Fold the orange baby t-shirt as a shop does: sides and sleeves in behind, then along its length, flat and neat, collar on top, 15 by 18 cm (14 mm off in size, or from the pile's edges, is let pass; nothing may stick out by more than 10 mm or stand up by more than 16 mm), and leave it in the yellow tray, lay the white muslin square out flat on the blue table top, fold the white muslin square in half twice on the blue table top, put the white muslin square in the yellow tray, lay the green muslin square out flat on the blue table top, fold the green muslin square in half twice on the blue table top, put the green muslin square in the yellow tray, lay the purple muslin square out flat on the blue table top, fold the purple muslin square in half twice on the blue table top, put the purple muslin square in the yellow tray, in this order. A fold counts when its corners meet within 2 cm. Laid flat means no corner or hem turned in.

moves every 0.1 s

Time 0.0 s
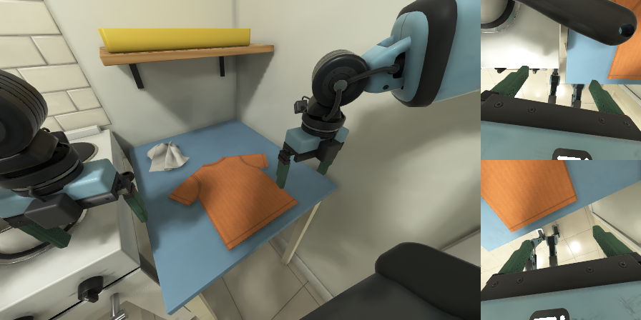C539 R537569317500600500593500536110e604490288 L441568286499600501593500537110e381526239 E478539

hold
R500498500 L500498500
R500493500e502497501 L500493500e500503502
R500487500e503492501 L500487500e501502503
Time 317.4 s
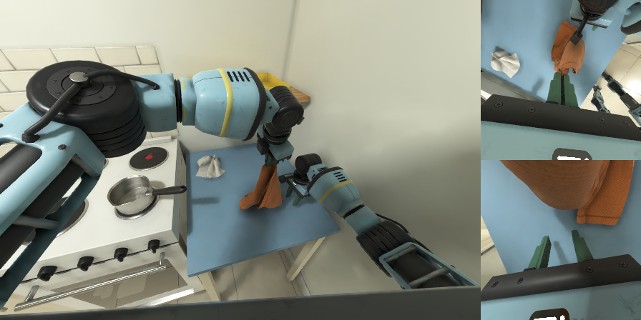C540 R558652361490599496461500592039e588600290 L523585350502596529541526412003e453522302 E497540

hold
hold
hold
hold
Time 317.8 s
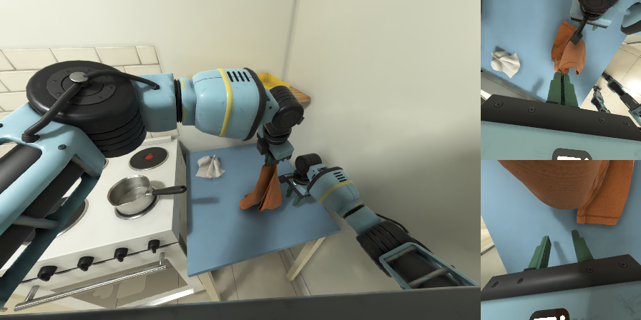C540 R558652361490599496461500592039e588600290 L523585350502596529541526412003e453522302 E497540

hold
hold
hold
hold
hold
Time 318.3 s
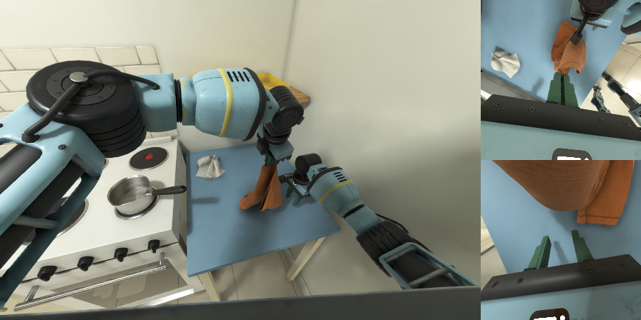C540 R558652361490599496461500592039e588600290 L523585350502596529541526412003e453522302 E497540

L501501500499497499500
L501501500499495498500
L501502500499493497500
L501503500499492497500
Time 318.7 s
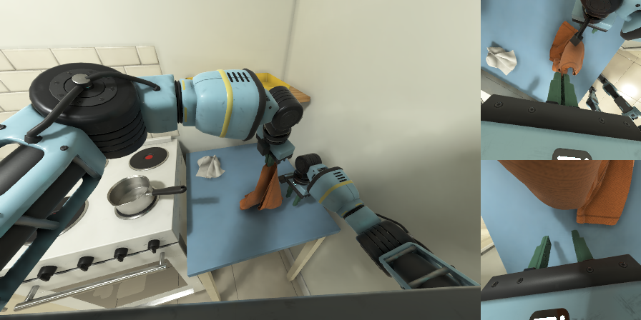C540 R558652361490599496461500592039e588600290 L524586350503596528548523416003e453523302 E497540

L502504500499490496500e502500500
L502504500498489496500e502500500
L502503501498488495500e501501500
L502504501498487495500
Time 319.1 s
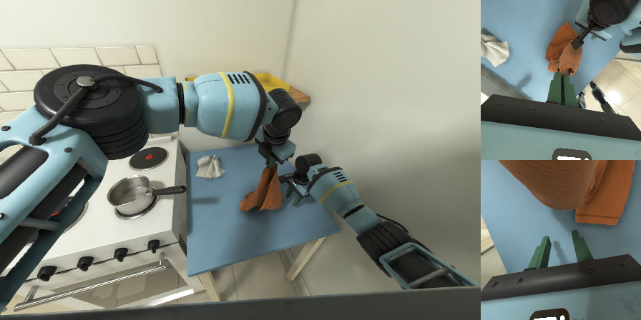C540 R558652361490599496461500592039e588601290 L525587350505596526563517425003e454523302 E497540

L502504501498487494500
L502506500497486494500
L502504501498485494500
L503504501498484494500
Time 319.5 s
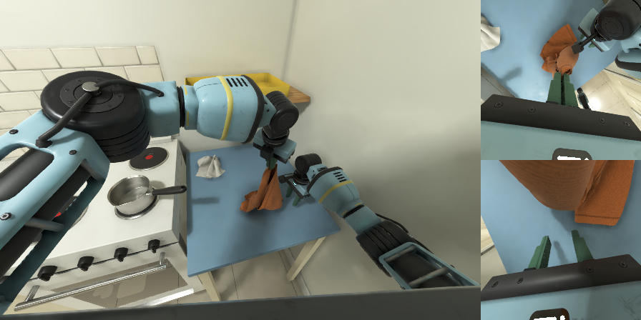C540 R558652361490599496461500592039e588601290 L526589351508597524579509439003e454525303 E497540

L503505501497484493500
L503505500497484493500
L503505501498484493500e499501501
L503505501498484493500
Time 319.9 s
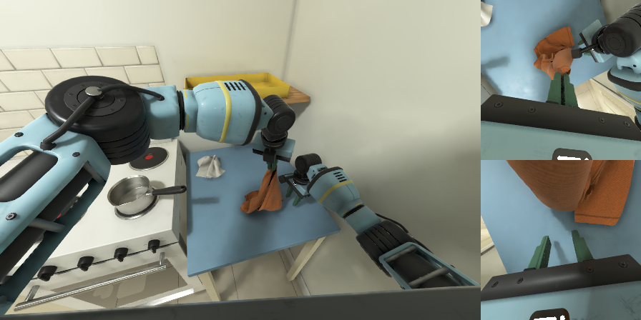C540 R558652361490599496461500592039e588600290 L527592351512597523592498460003e453527303 E497540

L503505501497484494500
L503505501497484494500
L503504501498485494500
L502504501498485494500
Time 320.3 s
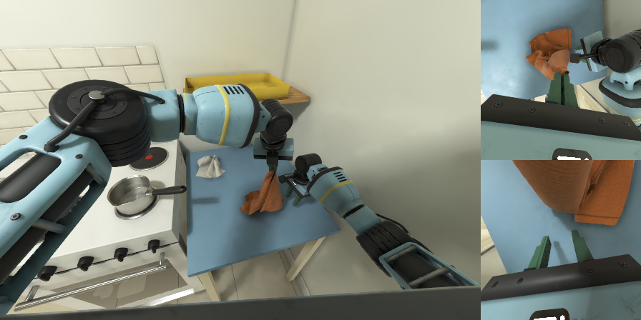C540 R558652361490599496461500592039e588600290 L528594351516596523598488482003e453528304 E497540

L502504501498486494500e498500500
L502505501498487494500e499499500
L503504501498488495500
L502504501498489495500
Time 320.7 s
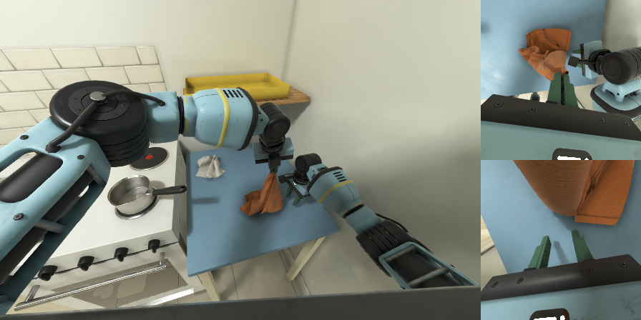C540 R558652361490599496461500592039e588600290 L529596352519595523598480502003e452528304 E497540

L502502501498490496500
L501502501498491496500
L502502500499492497500
L501502500499494497500
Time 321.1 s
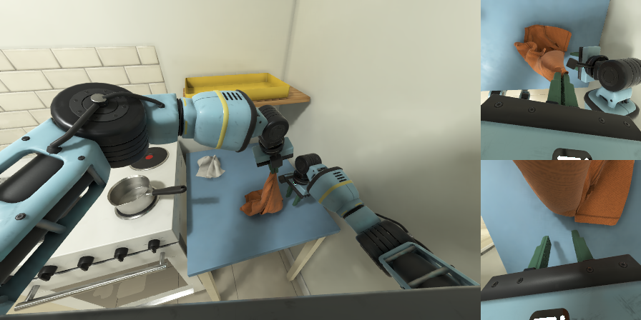C540 R558652361490599496461500592039e588600290 L530597352521595523596475514003e452529304 E497540

L501501500500497498500
hold
hold
hold
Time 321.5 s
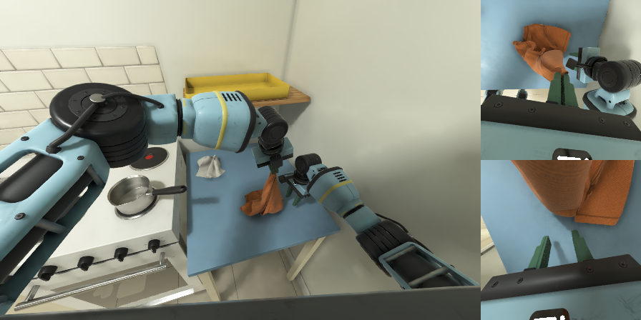C540 R558652361490599496461500592039e588600290 L530597352522595524595474516003e451529304 E497540

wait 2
L499501501
L498505503500502501500
L496511505501505502500
L495516506501507503500
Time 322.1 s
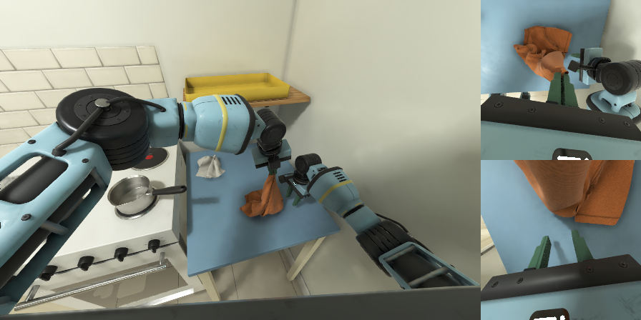C540 R558652361490599496461500592039e588600290 L529600354522595523596475511003e451531305 E497540

L493518508502508503500
L492518509502509503500
L490517511502510503500
L487517513503512504500
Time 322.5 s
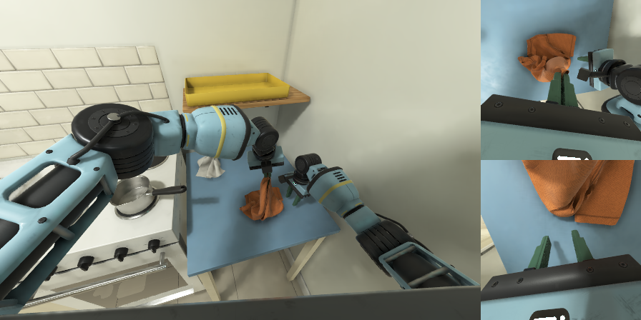C540 R558652361490599496461500592039e588600290 L526607357520595523598479499003e451537306 E497540

L485517514504513505500e496509502
L483516514504513505500e494507502
L481516514504514505500e492509502
L481515514505515505500
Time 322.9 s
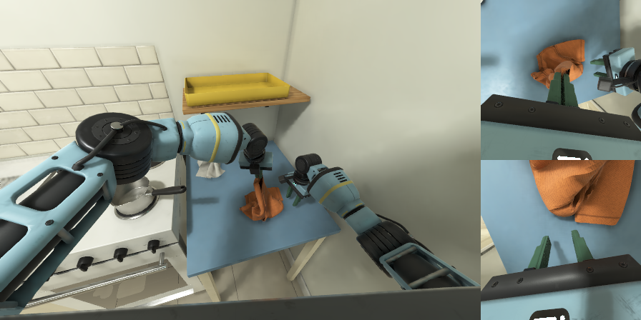C540 R558652360490599496461500592039e588601290 L517614364518595525596488475003e448541306 E497540

L482514513505515505500
L483515511504515505500
L483514511504515506500
L484513511504516506500
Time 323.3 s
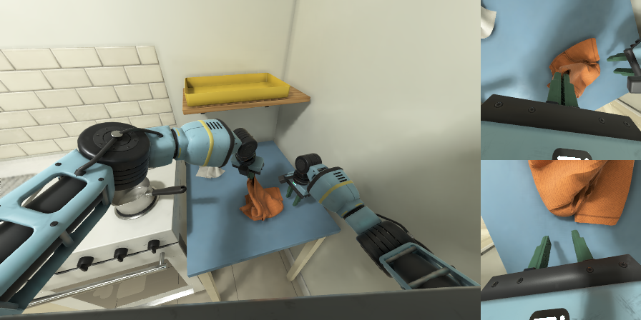C540 R558652360490599496461500592039e588601290 L510620369516595527589498454003e445545307 E497540

L485513510504516506500
L486512509504515505500
L486511508504514505500
L487510507504513506500
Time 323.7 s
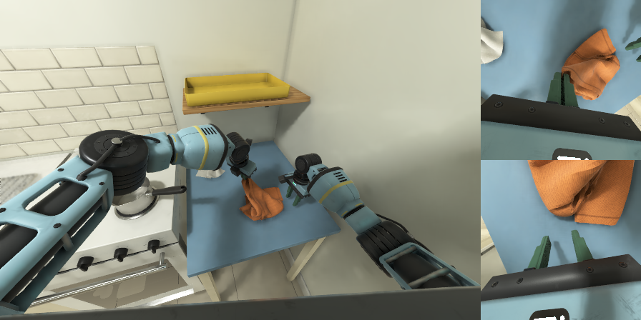C540 R558652360490599496461500592039e588601290 L504625373515595529576508436003e443549307 E497540

L489509506503513506500e499503500
L490508505503512505500e498502500
L491506505503511504500e497502500
L492506503502510504500
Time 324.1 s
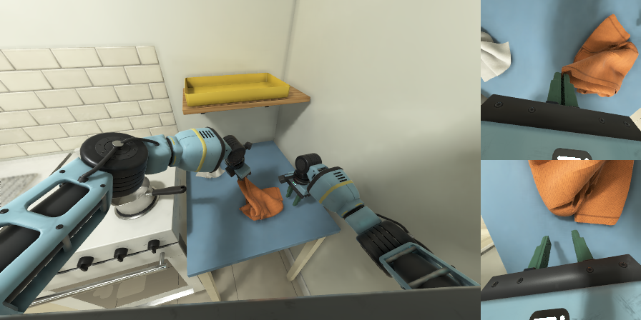C540 R558652360490599496461500592039e588600290 L500628375513594531564515425003e442550307 E497540

L493506503502509504500
L495504502502507503500
L496503502502506502500
L497502501501504501500
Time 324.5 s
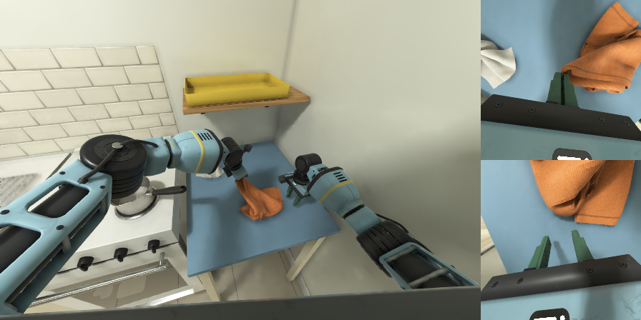C540 R558652360490599496461500592039e588601290 L498630376512594532555520419003e441552307 E497540

L499501500
hold
hold
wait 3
L501496498
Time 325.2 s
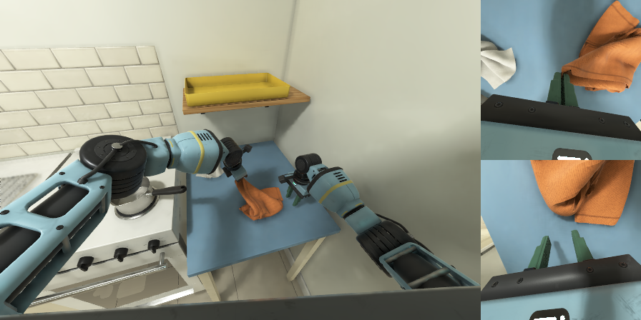C540 R558652360490599496461500592039e588601290 L498630376512594532554520418003e440552307 E497540

L503492497499500500500
L504489497
L504489496499500500500
L504489495499499500500
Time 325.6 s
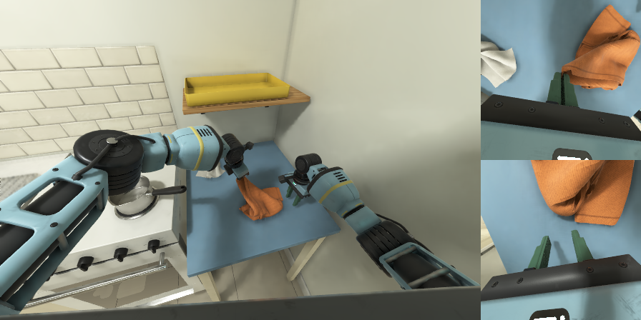C540 R558652360490599496461500592039e588601290 L499626374512594531554520418003e440549307 E497540

L504489495499499499500
L505487495499500499500
L506486494498500499500
L506486493
